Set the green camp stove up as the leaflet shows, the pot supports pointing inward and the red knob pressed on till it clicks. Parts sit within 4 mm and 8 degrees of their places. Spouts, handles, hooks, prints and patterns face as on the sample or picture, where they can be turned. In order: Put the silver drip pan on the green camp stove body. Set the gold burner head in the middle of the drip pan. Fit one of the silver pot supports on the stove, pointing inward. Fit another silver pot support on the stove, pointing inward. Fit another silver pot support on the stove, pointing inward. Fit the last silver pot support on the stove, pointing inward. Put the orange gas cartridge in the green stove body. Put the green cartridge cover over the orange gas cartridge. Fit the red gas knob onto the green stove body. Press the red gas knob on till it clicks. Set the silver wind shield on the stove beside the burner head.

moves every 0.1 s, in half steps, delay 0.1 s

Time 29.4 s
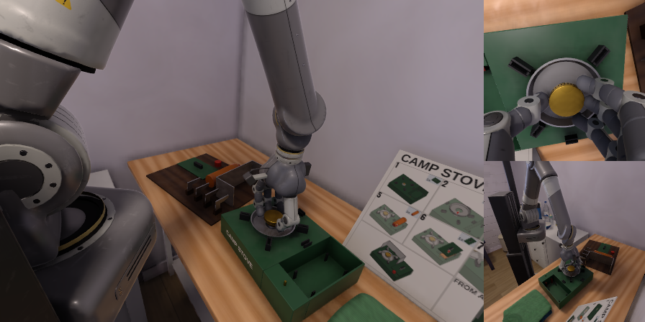C527 R526601369497600509465490593048t500466676i530525677m500538679r470524677e481449336

Rt500492500i500512501m500507500r500512501
Rt500494500i500511501m500504500r500512501
Rm500499500
Ri500504501m500496500
Rr500502500
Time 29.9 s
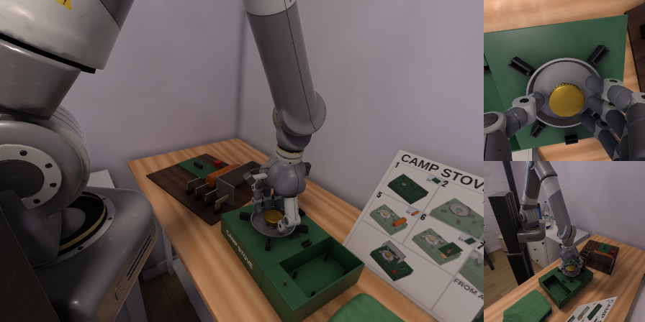C527 R526601369497600509465490593059t500460676i530537678m500542679r470537678e481449336

hold
Ri500501500m500499499
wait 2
R500486500
R496472504500498500500
R476466518500490500500
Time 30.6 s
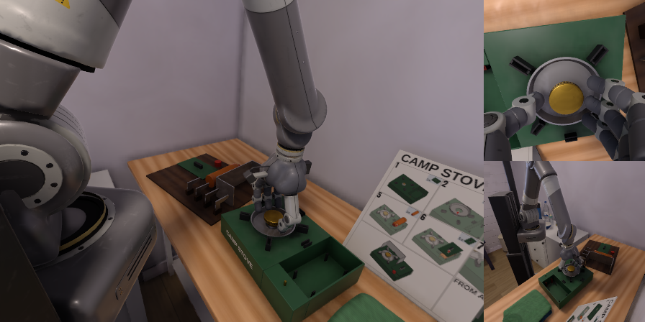C527 R526598369497600509465490593056t500459676i530539678m500539678r470538678e480448335

R456470538500482500500t500505500i500496500m500496500r500496500
R436486556498476500500t500512500i500488500m500488500r500488500
R425504566498470498500t500512500i500488500
R420514572500468498500t500513500i500488500m500489500r500488500
R418516572500468498500t500512500i500488500m500489500r500489500
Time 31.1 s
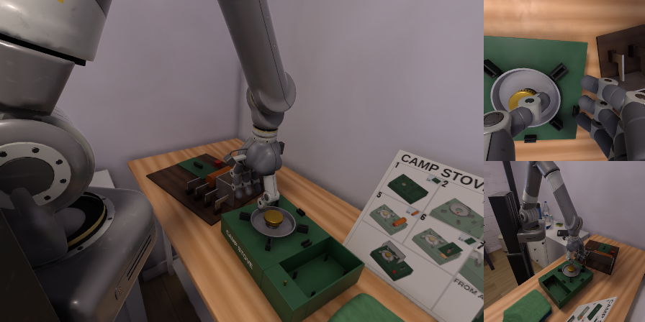C527 R511595382496600508446492583036t500469676i530529678m500529678r470528678e472445337

R420518568500468498500t500503499i500498500m500499500r500499500
R423520564502470500500t500508497i500496498m500496499r500497499
R438524554502476500500t500501500i500499500m500499500r500501500
R456526538500482500500t500506499i500496500m500496500r500496500
R473524523502490500500t500509497i500494499m500495499r500494499
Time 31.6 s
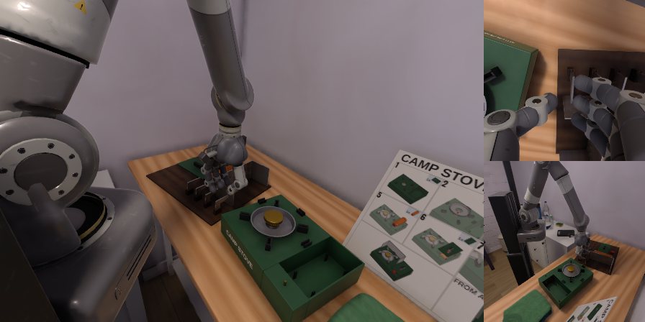C527 R491601399496600506425493566020t500478675i530521678m500522678r470522678e468448347

R487520511502496500500t500501501i500498500m500498500r500498500
Rt500501500i500499500
R500502500t500504499i500497499m500497499r500498499
Rt500497502i500500501m500499501r500499501
Rt500497502
R500502500t500495502i500502501
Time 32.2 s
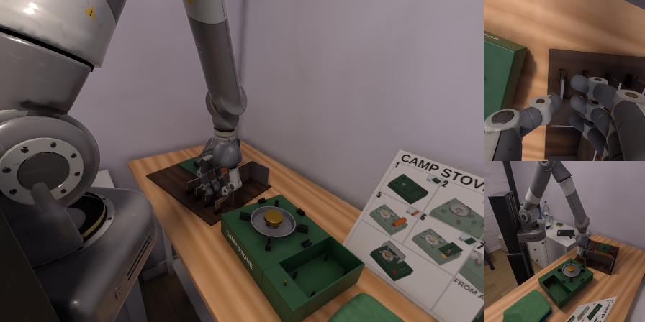C527 R488604401495600507423492563010t500484674i530517677m500518677r470518677e469450351

R500510500
R500520500
R502530500
R502534500
R500528500
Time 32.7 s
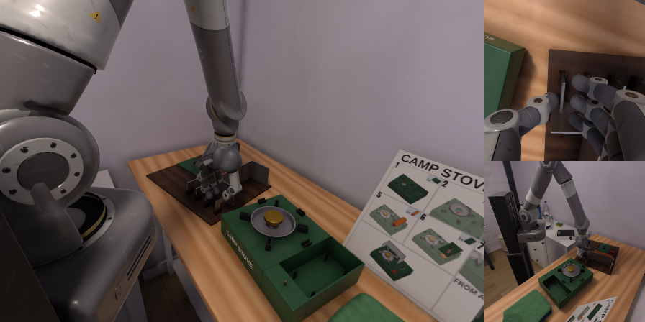C527 R488608401495600507423492564016t500479676i530519678m500519678r470518678e471452354

R500518500
R500508500
hold
hold
Rt500505500i500495500m500495500r500495500
Rt500506500m500494500r500494500
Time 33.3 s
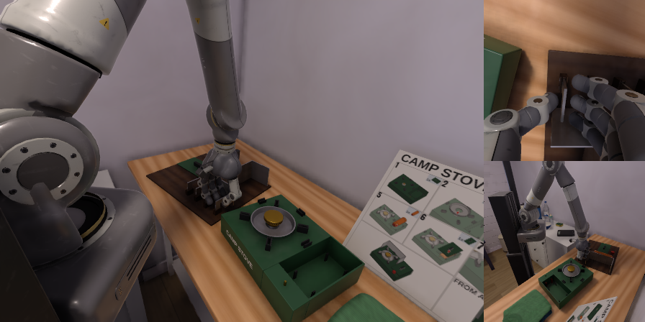C527 R488613401495600507423492563016t500479676i530519678m500519678r470518678e473455357

Ri500495500m500494500r500494500
Rt500506500i500494500m500494500r500494500
Rt500506500i500495500m500494500r500494500
Rt500506500i500494500m500494500r500495500
Rt500503499i500499499m500498499r500498499
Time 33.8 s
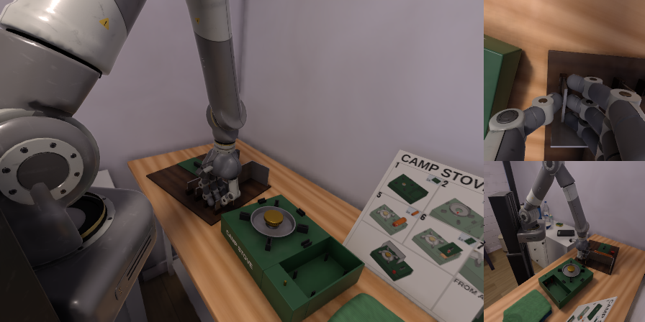C527 R488613401495600507423492563001t500486676i530511678m500511679r470510679e473455357

Rt500508496i500497498m500495497r500497498
Rt500513493i500495497m500492496r500494497
Rt500514493m500491496r500493497
R500500500t500514493i500494498m500490496r500492497
hold
hold
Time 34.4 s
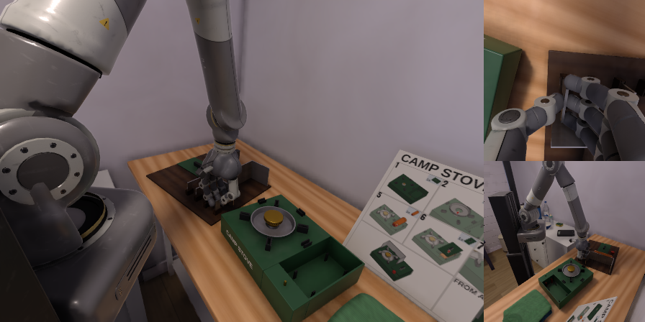C527 R488613401495600507423492563000t500489676i530508677m500510678r470508678e473455357

R500490500i500496499
R500480500
R500468500
R500462500
R500468500e478484484
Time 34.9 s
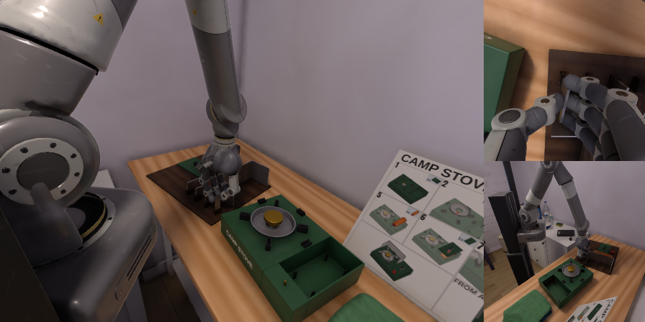C527 R488608401495600507423492563000t500489675i530507677m500511679r470506677e471453354

R500480500t500513494i500496498m500489495r500496498
R500492502
Rt500511495i500497499m500489496r500498499
Rt500509496i500499499m500490496r500499499
hold
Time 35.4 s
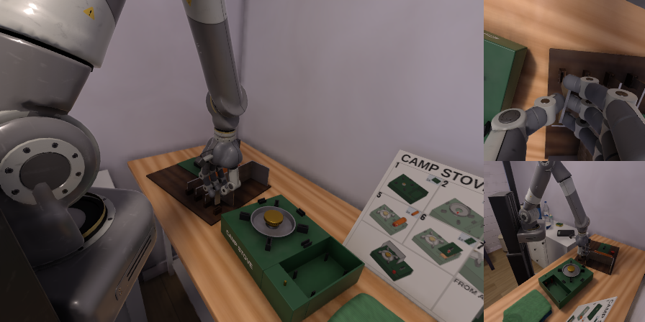C527 R488604401495600507423492563000t500489675i530507677m500511679r470506677e468450351

R500498500r500498499
R500486498i500499500
R503472494500498500500
R514452481502492500500
R526438465502486500500
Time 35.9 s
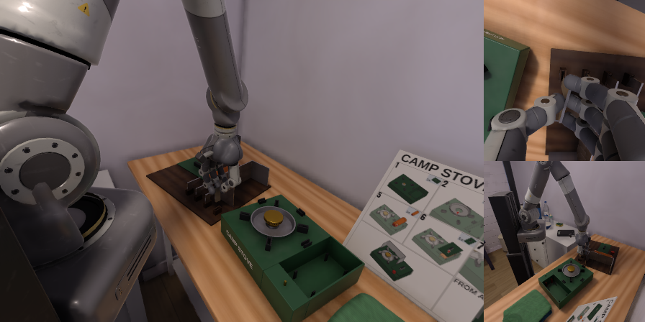C527 R489600400495600507422492562000t500489675i530508677m500511679r470507677e467449349

R543442440502478500500i500498499
R554458423502472502500t500511495i500497499m500488495r500497499
R561470416502468502500t500512495r500496499
R564478412502468502500t500513494i500496498
R562482412504466502500m500487494
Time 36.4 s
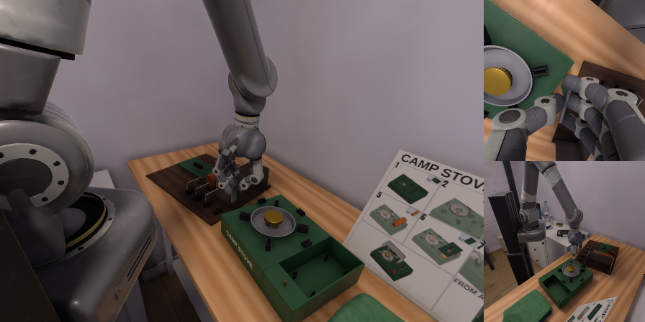C527 R502587381493599508410490541000t500489675i530507677m500511679r470507677e465442331

R561484414502466502500
R561488414502468502500
R559496420502468502500i500498499r500496498
R547514435500474502500
R533528455500482502500
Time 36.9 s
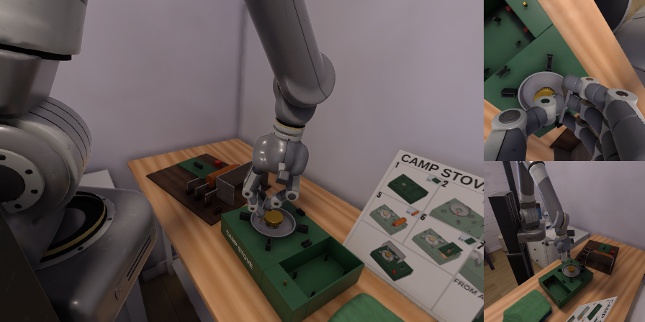C527 R519584358487599509402486512000t500489675i530507677m500511678r470506677e470441321

R519528476500490500500
R507522491
R500512498t500511495i500498500m500488495r500498499
Rt500508496i500499500m500489495r500499499
hold
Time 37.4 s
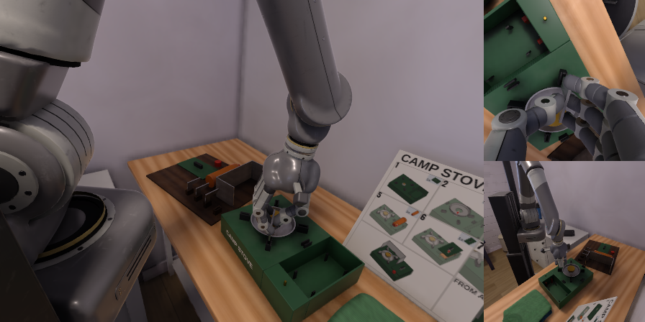C527 R522590354486599508401486506000t500489675i530507677m500511678r470507677e477444321

Ri500499500r500498500
hold
R500508500498500500500e510504497
R500516500e519508496
R500522500e522510498
R498526500e524510499
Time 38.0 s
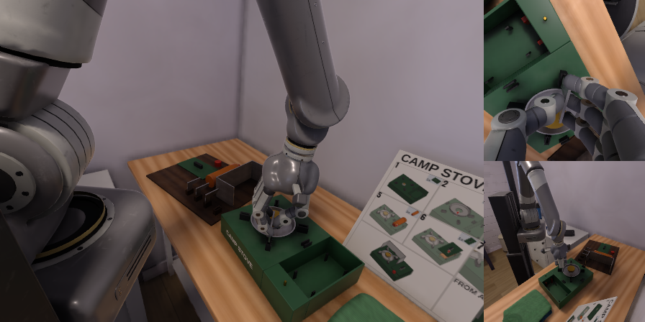C527 R522592354487599507401486506000t500489675i530507678m500511678r470507678e479445321

R498522500e520510498
R500516500e516508498
R500508500e508506497
hold
hold
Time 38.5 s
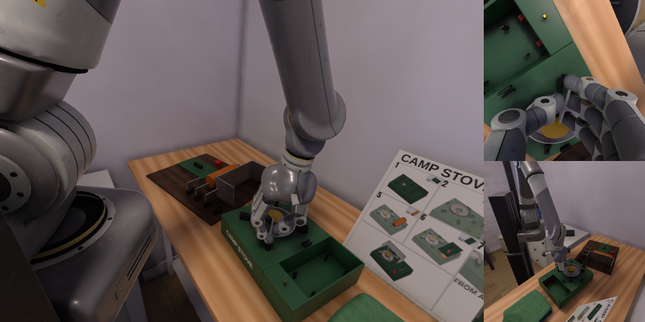C527 R522597354486599507401486506000t500489675i530507678m500511678r470507678e484447320

hold
Rt500507498m500491497r500499500
Rt500502499i500499500m500497499
Rt500499500i500501500m500501500r500501500
Rt500498500i500503500m500502500r500502500
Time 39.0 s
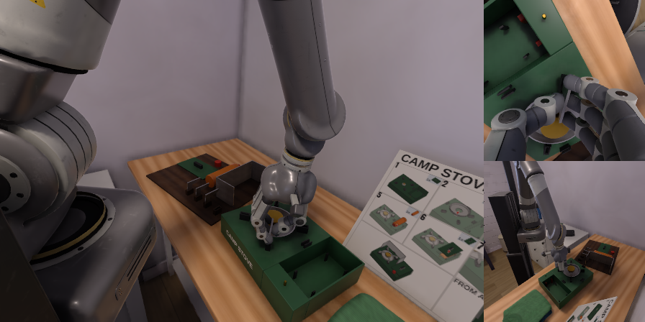C527 R522597354487599507401486506000t500489675i530507678m500511679r470507678e484447320

Rt500497500i500504500m500503500r500504500
Rt500496500i500505500m500504500r500505500
Rt500493500i500508500m500506499r500509500
R500500500m500504499
Rt500496500
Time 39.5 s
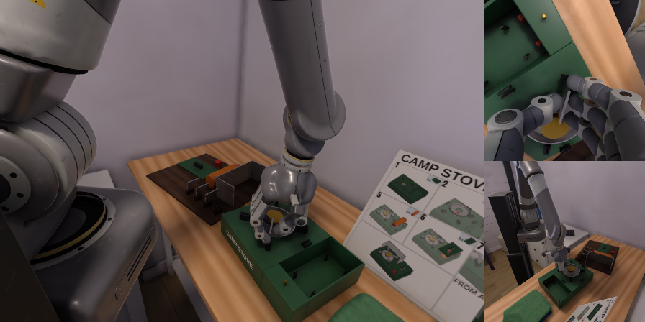C527 R522597354487599507401486506009t500484676i530513678m500516678r470512678e484447320

hold
hold
Ri500501500
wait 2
R500488500e495496491
R498472504e484490484
R488456517500504500500e463482490
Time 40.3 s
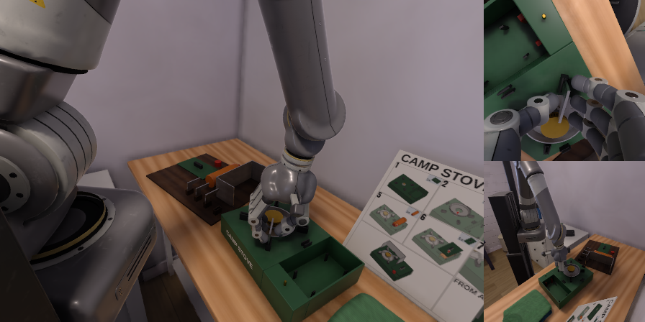C527 R522596354487599507401486506015t500480676i530518678m500518678r470518678e483446320

R474450533498512500500t500499500r500501499e450478501
R454470559498518498500r500501499
R439498578498524498500r500501500
R437514586498528500500
R437520586498528500500
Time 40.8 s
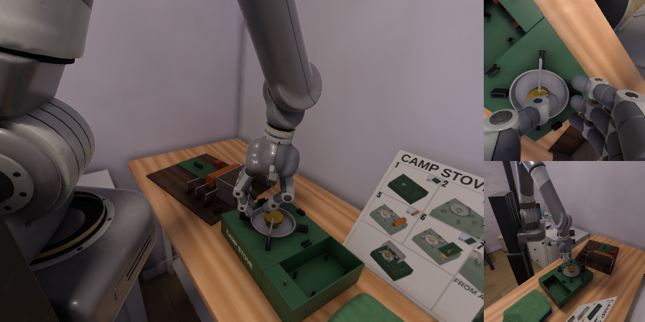C527 R513588366489599507403488519015t500479676i530518678m500518678r470518677e473442321

R435522584498526498500
R435522584498526498500
R435522584498528498500
R437522584500528498500
R437522582500526500500
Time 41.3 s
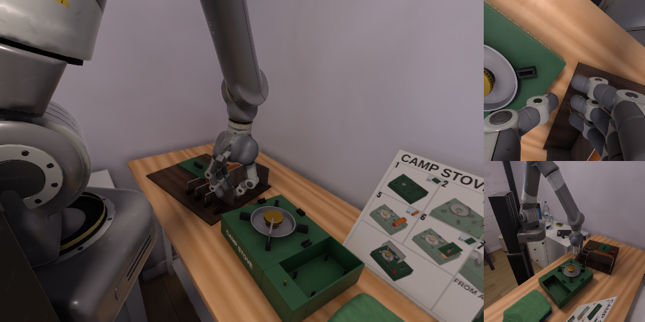C527 R495594389493599507411490544015t500479676i530518678m500518678r470519678e471444335

R440524576498524500500
R451528563498520498500
R465530547500516498500
R479526526502510500500
R493520511502504500500
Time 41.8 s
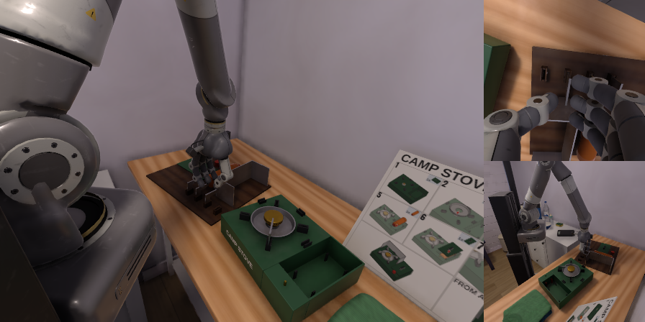C527 R480601408495600506422493562015t500479676i530518678m500518678r470519678e466450352

R498510502
R500502500
hold
hold
R500510500
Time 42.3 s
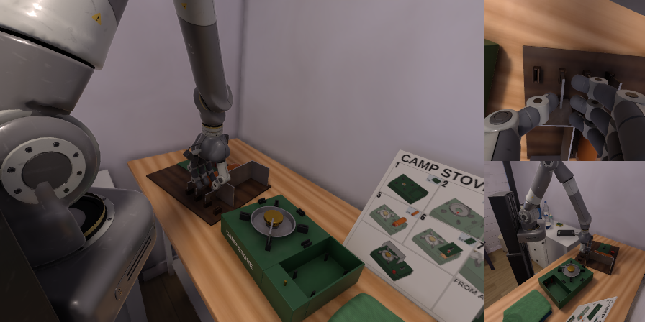C527 R479604409496600507423492563015t500479676i530518678m500518678r470519678e467451354

R500520500
R500530500
R500534500
R498530498
R500518500
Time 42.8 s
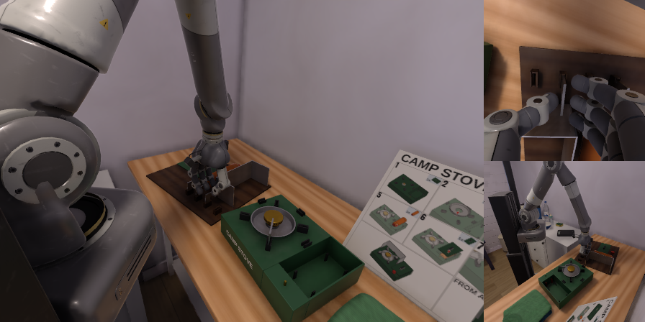C527 R479610409495600507423492563015t500479676i530518678m500518678r470519678e469455359

R500508498
R500502500
hold
Rt500504500i500497500m500497500r500496500
Rt500505500i500496500m500496500r500495500
Rm500496500r500495500
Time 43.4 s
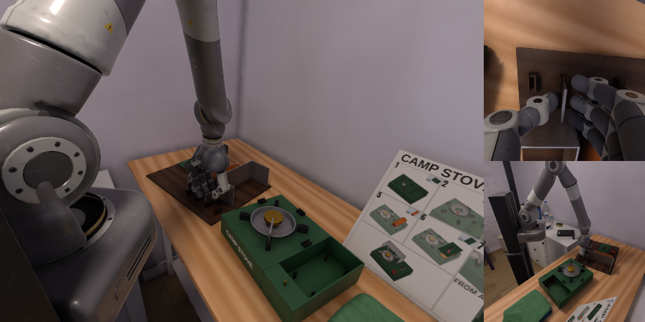C527 R479613409495600507423492563015t500480676i530518678m500518678r470518678e470456360

Rt500505500i500496500m500496500r500495500
Rt500505500i500496500m500496500r500495500
Ri500496500m500496500r500495500
Rt500505500i500496500m500496500r500495500
Rt500499500i500496500m500499500r500496500
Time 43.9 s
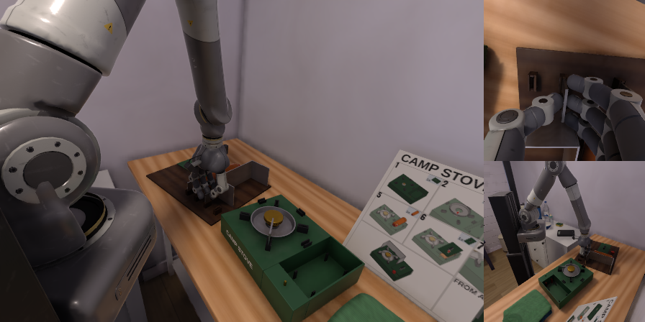C527 R479613409496600507423492563002t500487676i530512678m500512678r470511678e470456360

Rt500501500i500501500r500499500
Rt500506497i500499499m500497498r500497498
Rt500512495i500497498m500495498r500496497
Rt500513494i500495498m500494498r500494497
hold
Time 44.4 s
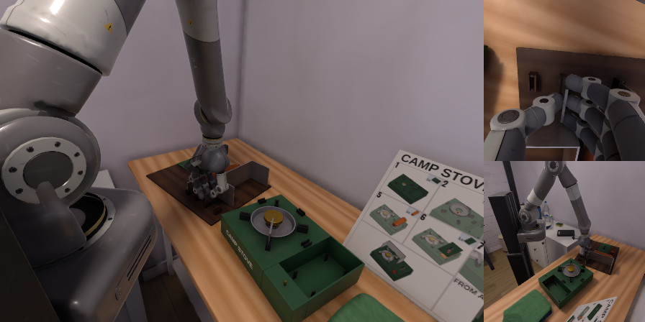C527 R479613409495600507423492563000t500488676i530509677m500511678r470508678e470456360

Rt500512494m500493497r500493497
Rt500513494
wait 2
R500490500
R500480500
R500468500
R500462500
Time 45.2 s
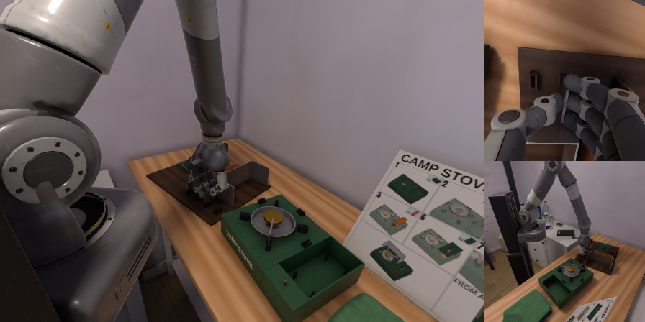C527 R479611409496600507423492563000t500489675i530508677m500511678r470508678e469455359

R500468500
R500480500i500496499m500490497r500496499
hold
Rt500509496i500497499m500491497r500498500
Rt500507497i500499499m500492497
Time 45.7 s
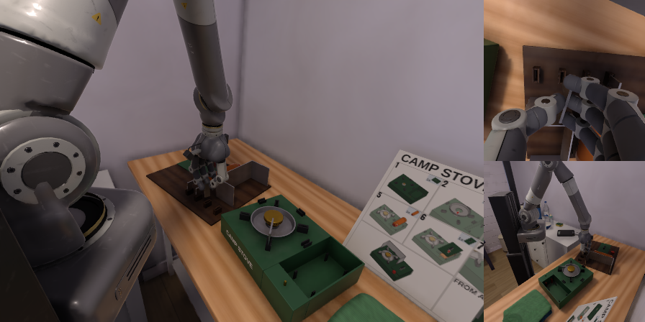C527 R479604409496600507423492563000t500490675i530507677m500512678r470506677e467451354

hold
R500498498
R502492496500504500500
R507484493500510500500
R516478480500518502500
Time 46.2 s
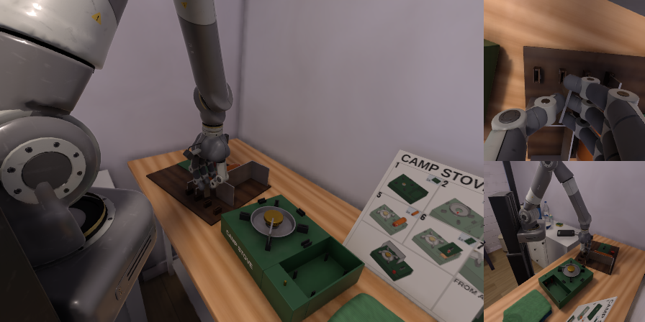C527 R479603409496600507424492564000t500490675i530508677m500512678r470507678e467451353

R526472467502524502500
R535472455502530500500
R542472448502534500500
R544474446502536502500
R546476447502536502500
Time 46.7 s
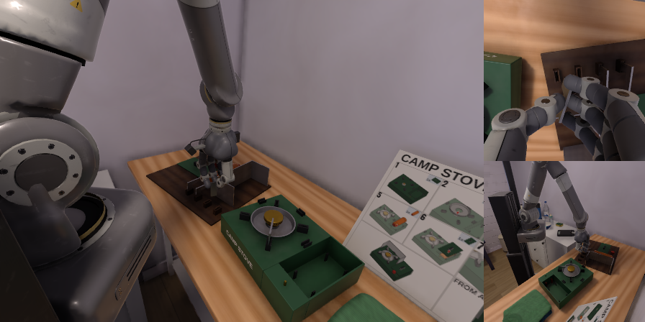C527 R487596399497599510442490581000t500490675i530508677m500512678r470507678e465445343

R546478445502536500500
R544478442502536500500
R544478444502534500500
R544480446502534500500
R541486450502534500500i500499500m500491496r500498499
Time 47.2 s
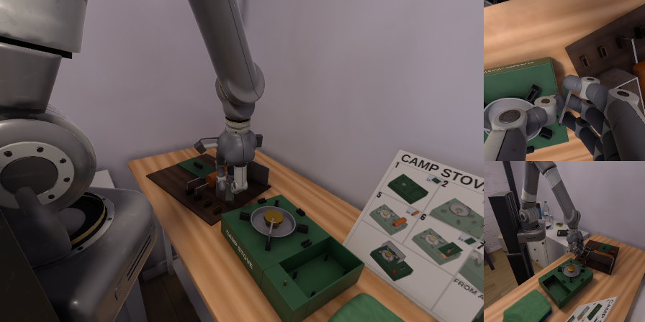C527 R500590384500599513473487595000t500490675i530508677m500512678r470507678e463441331

R537492456502532500500
R528500465502526498500
R521506476500520498500
R511510487498514500500
R505512494500510500500
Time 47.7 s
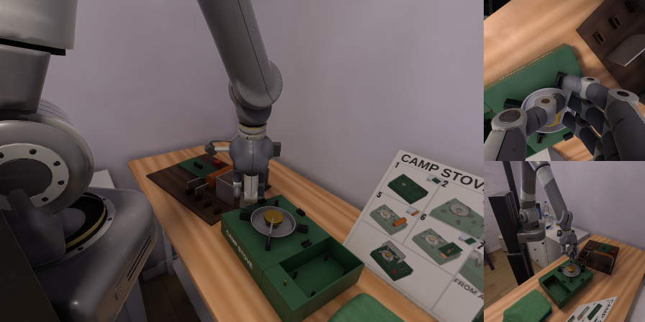C527 R509588373504599515499485599000t500490675i530508677m500512678r470507677e462440327

hold
hold
hold
R500508500498498498500
R502516500
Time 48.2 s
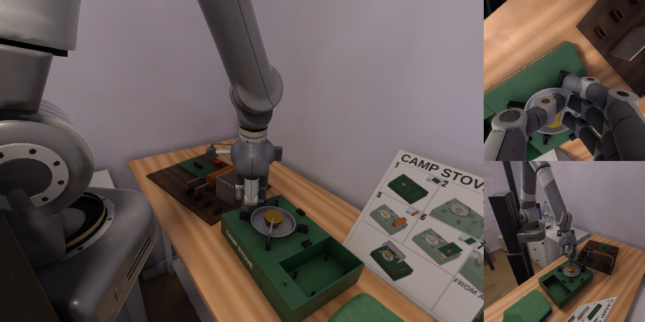C527 R510590373504599515504485599000t500490675i530508677m500512678r470507677e463440327

R500522502498498500500
R500524500
R500524500
R500518500
hold
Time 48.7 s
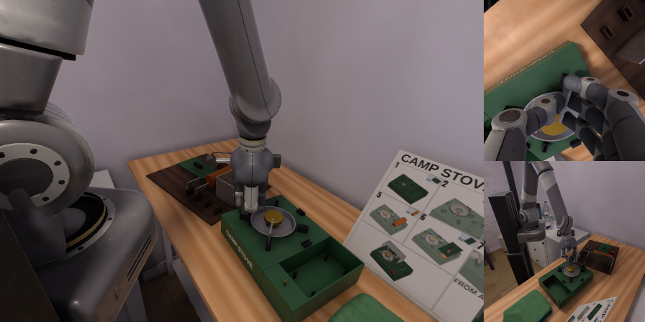C527 R510596373505599514502486599000t500490675i530508677m500512678r470507677e467442331

R500502500
hold
hold
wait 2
Rt500503499m500495498r500499500
Rt500501500i500499500m500499500r500499500
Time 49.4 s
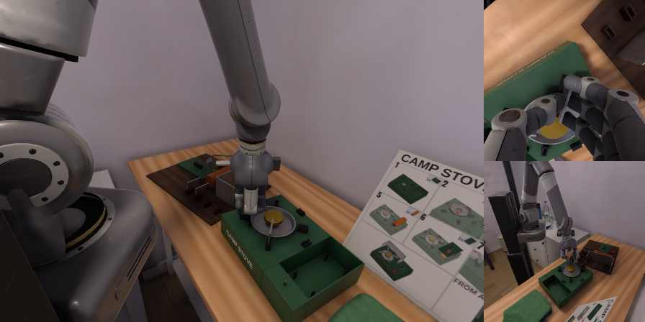C527 R510597373505599514502486599000t500490675i530508677m500512678r470507677e468443332

Rt500498500i500502500m500501500r500502500
Rt500497500i500503500m500503500r500503500
Rt500496500i500505500m500504500r500504500
Rt500493500i500508501m500506500r500509500
Rm500504500r500508500
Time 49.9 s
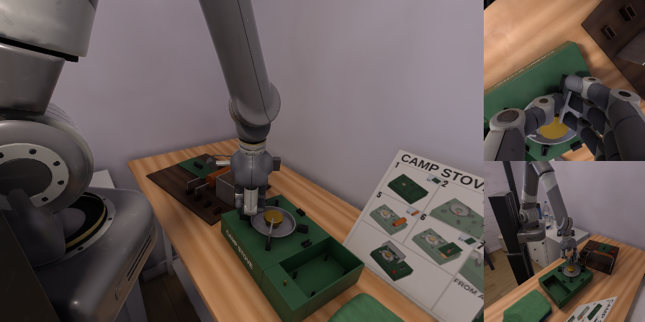C527 R510597373505599514502486599005t500487675i530510677m500515678r470509678e468443332

Rt500495500m500501499
Ri500503500
Rr500502500
Ri500501500
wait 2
R500488500
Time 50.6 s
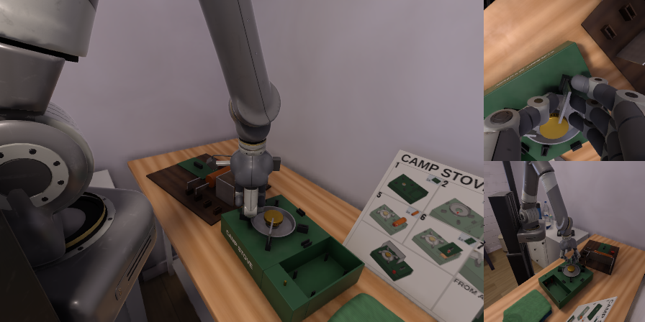C527 R510597373505599514502486599014t500480675i530518678m500518678r470518678e468443332

R498474500
R493458507500492500500
R484454520500480500500t500499500i500501500m500501500
R468470541498472500500
R452490557496468502500
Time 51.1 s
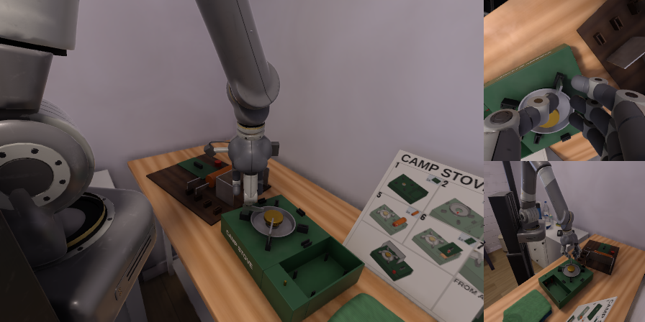C527 R507588376504599514492486599014t500480675i530518678m500518678r470518678e462440328

R444508571496464502500
R440520576498464502500
R438524576498464500500
R436524576498464500500
R434524577498466500500
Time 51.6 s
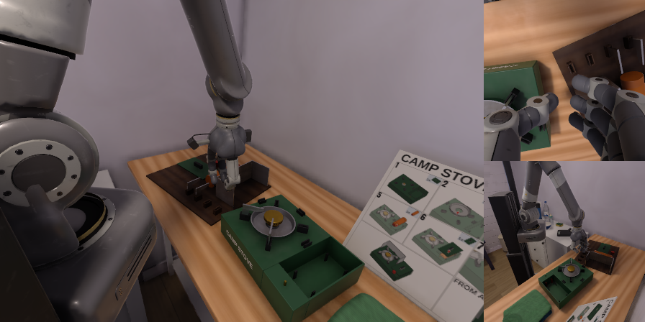C527 R491592395499599511459490591015t500479676i530519678m500518678r470518678e462442337

R436524576498466500500
R440526572498466500500
R447528565500468500500
R459530550500472500500
R470530535500478500500
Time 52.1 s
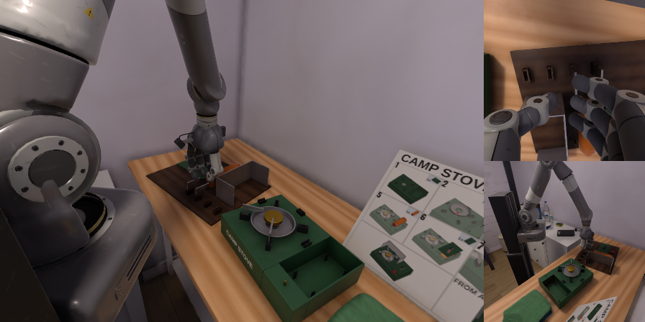C527 R474599415497600508433492574015t500479676i530519678m500518678r470518678e462449353

R484524518500486500500
R493516507502492500500
R498508502
hold
hold
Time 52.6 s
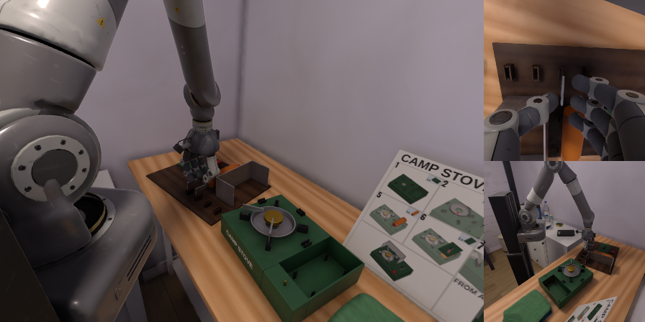C527 R471604419496600508426492567015t500479676i530519678m500518678r470518678e463453359

R500510500
R500520500498500500500
R500530500
R500534502
R500530500
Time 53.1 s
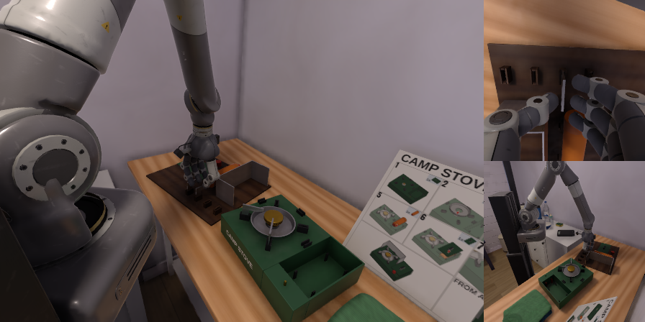C527 R471609419496600507426493567015t500479676i530519678m500518678r470518678e464456362

R500518500
R500508500
hold
hold
Rt500503500i500496500m500497500r500497500
Rt500504500m500496500r500496500
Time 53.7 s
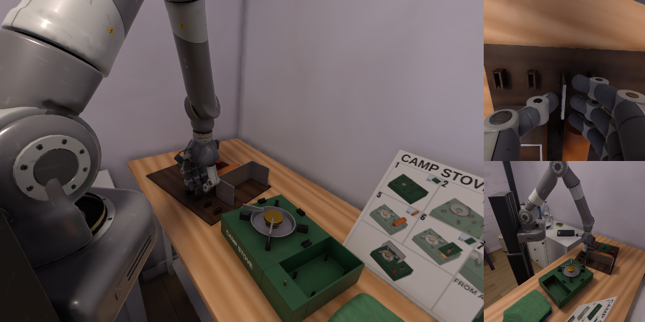C527 R471613419496600507426493567015t500479676i530519678m500518678r470518678e465458366

Ri500496500r500496500
Rt500504500i500495500m500496500r500496500
Rt500504500m500496500r500496500
Rt500504500i500495500m500496500r500496500
Rt500504500i500495500m500496500r500496500
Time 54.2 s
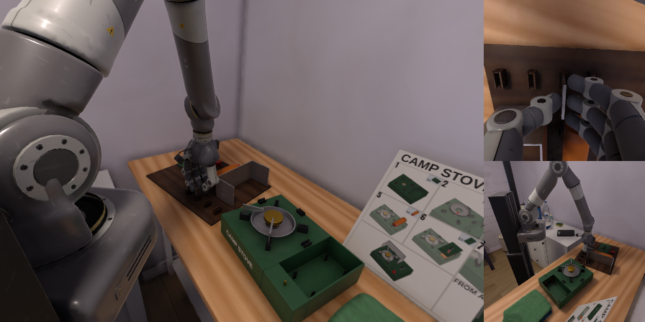C527 R471613419496600507426493567004t500485675i530512678m500513678r470512678e465458365

Rt500504500i500495500m500496500r500496500
Rt500499500i500499500m500496500r500501500
Rt500503499i500499499m500499500r500499499
Rt500508496i500496498m500498498r500496498
Rt500514494i500494497m500495497r500493497
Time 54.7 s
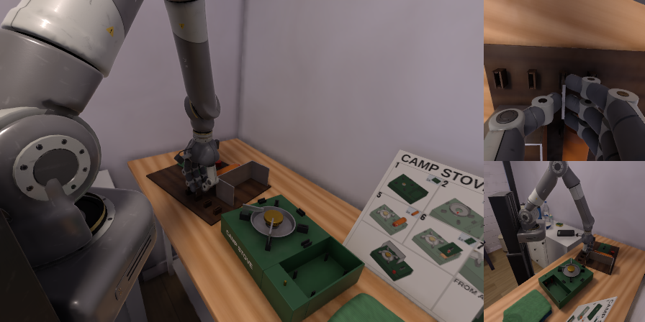C527 R471613419496600507426493567001t500486676i530509678m500510678r470511678e465458365

Rt500514493i500493497m500494497r500493497
Rt500513494
hold
hold
R500490498
R500480498
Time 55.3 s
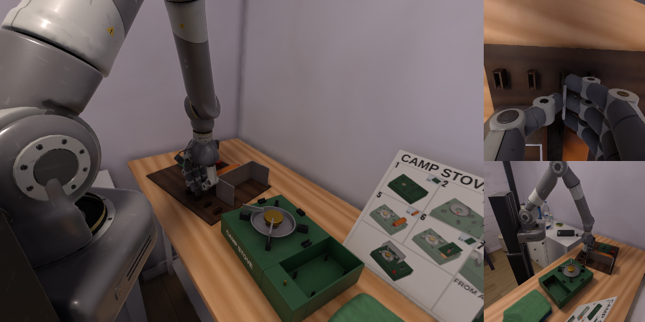C527 R471613419496600507426493567000t500488675i530509678m500510677r470510677e465458365

R500470500
R500464500
R500468500
R498480500
hold
